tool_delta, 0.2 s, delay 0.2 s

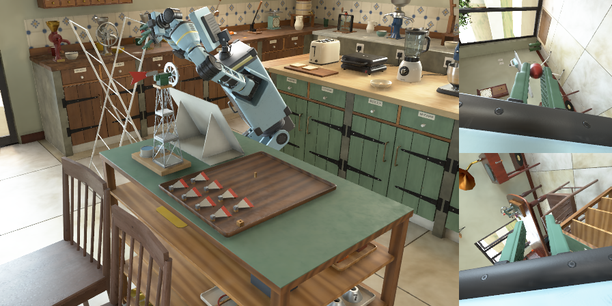R -510 443 2625, -60 54 -59, 48 83 28, 30. L -439 324 2315, -80 41 45, 22 89 -41, 17. Base. Camera 1692, 0 40 92, 100 1 0

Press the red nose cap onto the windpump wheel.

R500500501 L499500501500500500483 B567449645
